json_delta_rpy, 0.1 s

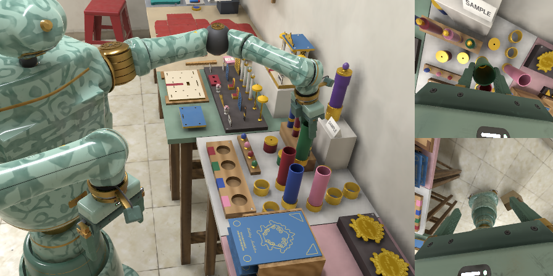R 435 -96 284, 0 0 -100, 0 -100 0, 110. L 519 584 198, 13 20 -97, 85 -53 0, 40. Base. Camera 885 -413 941, -47 63 -61, 78 62 4

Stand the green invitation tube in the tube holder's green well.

{"left": {"position": {"x": -19.9, "y": 1.1, "z": -0.8}, "rotation": {"roll": -0.7, "pitch": 0.5, "yaw": -0.1}, "grip": 0.32}}
